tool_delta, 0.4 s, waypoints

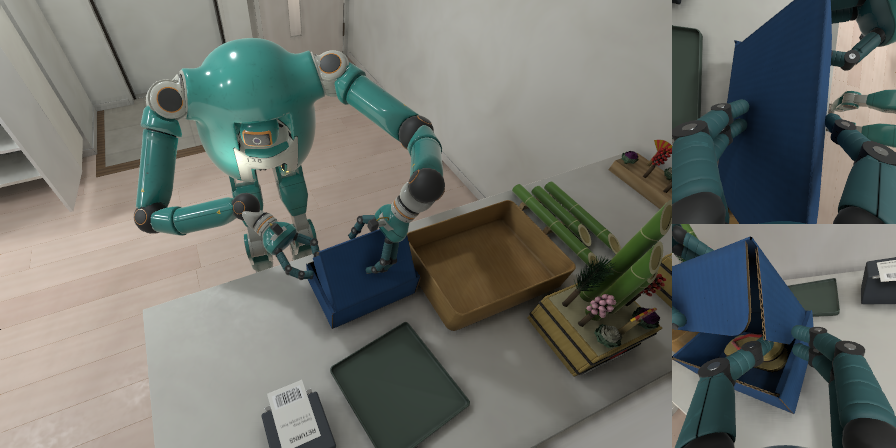R -52 781 523, 75 30 -59, -66 21 -72, 20, tips 0 -20 145, 12 16 146, -12 17 147. L 74 740 542, -50 86 -10, -47 -18 86, 85, tips 0 54 145, 12 -46 147, -12 -50 145. Base. Camera 897, 1 76 65, 100 -1 0

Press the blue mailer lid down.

R514540446500500500499t500502500i500500500m500500500 L498499502500500500485t500495501i500500500m500502501 B500500500
